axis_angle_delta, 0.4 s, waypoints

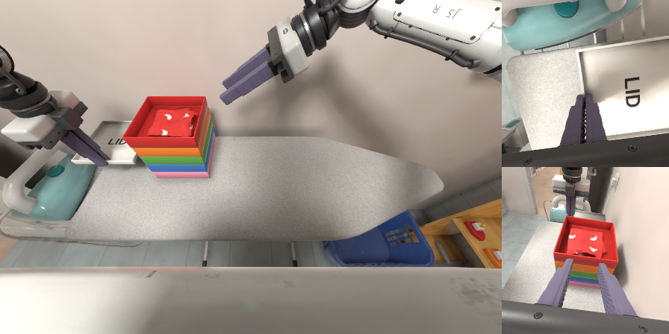R 498 51 1134, 0 82 -58, 100 0 0, 44. L 419 406 979, 0 -1 -100, 100 0 0, 3. Base. Head 0 55. Camera 142 0 1342, 57 0 -82, 0 -100 0

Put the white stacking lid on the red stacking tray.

right position: 0.0 0.0 0.0
left position: 0.0 -1.5 12.7; rotation: 0.88 0.30 -0.36 0.1; gripper: 0.0
base: 0.0 0.0 0.0
head: -0.1 -0.1
